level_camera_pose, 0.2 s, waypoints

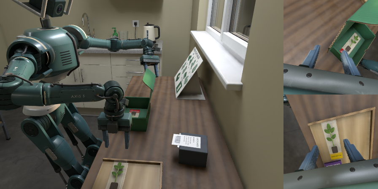R -99 481 629, 0 100 0, 99 0 -11, 63. L 55 420 1212, 13 78 -62, -90 -18 -41, 54. Base. Camera 618, -1 41 91, 100 2 0
R475620407500600500599500489063 L514605553513578438410482459054 B500500500

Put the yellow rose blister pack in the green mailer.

R474625397500600500599500489063
